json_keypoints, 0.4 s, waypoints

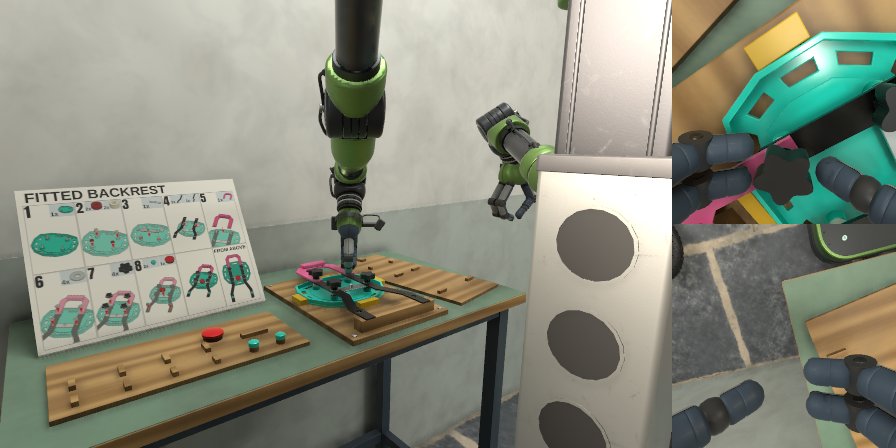R 307 -426 167, 0 0 -100, 15 99 0, 23, tips 0 -20 129, 12 20 131, -12 20 131. L 511 -83 47, 1 0 -100, -80 60 0, 37, tips 0 28 130, 12 -26 131, -12 -26 131. Base. Camera -286 511 355, 80 -56 -19, -57 -82 0
{"right": {"points": [307.2, -425.5, 286.9, 304.2, -447.5, 167.0, 310.7, -404.5, 166.9], "thumb": [0.0, -20.4, 129.1], "index": [11.5, 20.1, 130.9], "middle": [-11.5, 20.1, 130.8]}, "left": {"points": [510.5, -83.0, 166.5, 488.6, -65.4, 46.5, 533.7, -99.7, 46.6], "thumb": [0.0, 27.6, 129.6], "index": [11.5, -26.0, 130.8], "middle": [-11.5, -26.4, 130.9]}, "base": [0.0, 0.0, 0.000]}

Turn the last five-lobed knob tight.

{"right": {"points": [306.8, -425.1, 287.2, 303.9, -447.0, 167.3, 310.3, -404.3, 167.1], "thumb": [0.0, -20.3, 129.0], "index": [11.5, 19.4, 130.9], "middle": [-11.5, 19.4, 130.8]}, "left": {"points": [510.8, -83.1, 166.4, 485.0, -95.1, 46.4, 536.0, -70.4, 46.4], "thumb": [0.0, 27.7, 129.6], "index": [11.5, -25.8, 130.7], "middle": [-11.5, -26.2, 130.7]}, "base": [0.0, 0.1, 0.000]}
